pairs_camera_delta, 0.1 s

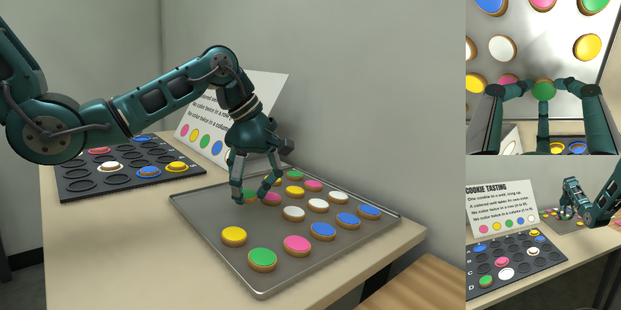R 28 73 549, -6 94 33, -100 -3 -9, 40, tips 0 -28 152, 25 14 152, -24 14 152. Base. Camera 296, 5 -94 -33

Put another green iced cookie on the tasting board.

position x=-11 y=-9 z=+1 rotation rx=-0.3 ry=-0.4 rz=-0.5 grip=-15 thumb thumb_x=+0 thumb_y=+7 thumb_z=-2 index index_x=-10 index_y=-5 index_z=-4 middle middle_x=+10 middle_y=-5 middle_z=-4 | base forward=+0 left=+0 turn_left=+0.0
